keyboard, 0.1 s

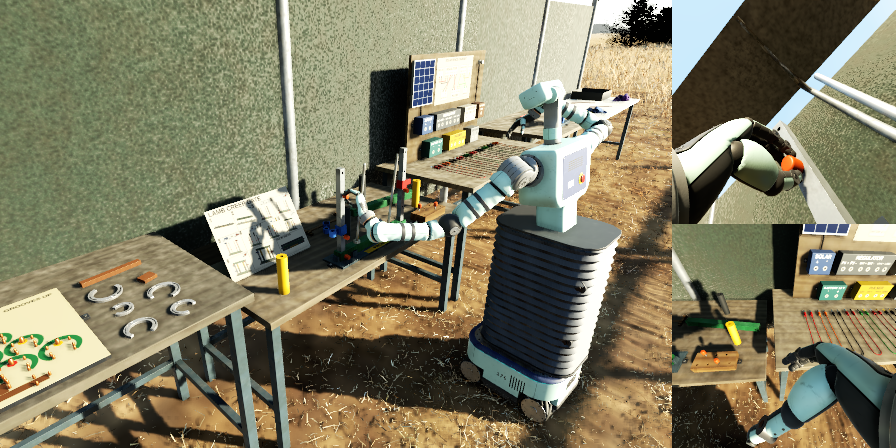R 888 457 2076, -45 78 -43, -31 32 90, 81, tips 13 -8 104, 20 87 105, 5 88 105. L 33 579 1555, -72 -1 69, -1 100 0, 13, tips 13 -25 104, 20 -51 105, 5 -50 105. Base. Camera 883, -1 41 91, 100 2 0

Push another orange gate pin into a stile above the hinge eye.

R> x15 index 0 -2 0 L> thumb 0 2 0 index 0 -2 0 middle 0 -2 0
